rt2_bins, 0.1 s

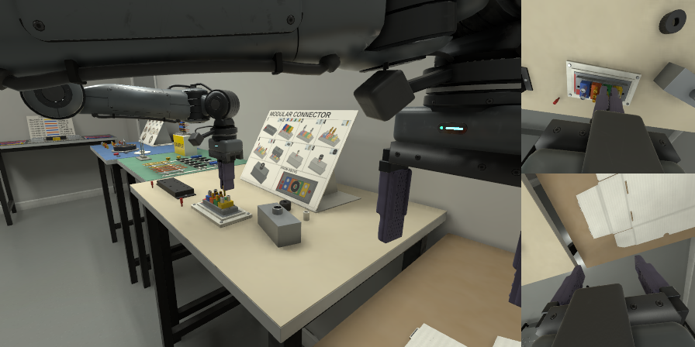R 268 -369 155, 0 0 -100, -14 -99 0, 94. L 357 155 79, 0 0 -100, 0 -100 0, 6. Base. Camera 17 -430 280, 59 76 -25, 79 -62 -2

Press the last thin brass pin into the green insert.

0 128 128 128 128 128 128 0 128 128 127 128 128 128 254 128 128 128
